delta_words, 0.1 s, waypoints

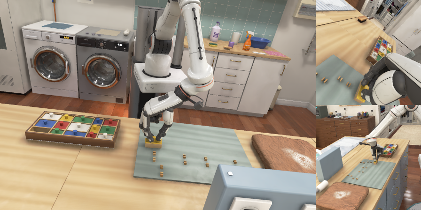R 51 523 700, 0 100 -1, -100 0 0, 6, tips 21 51 177, 34 78 178, 9 79 178, -14 57 93, -30 56 84. Base. Camera 579, 6 48 88, 99 -12 0

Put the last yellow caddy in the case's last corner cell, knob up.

R left 1 away 1 ccw 1 close 6t502514496i498496498m499494497r500500497l501500497 B500500500
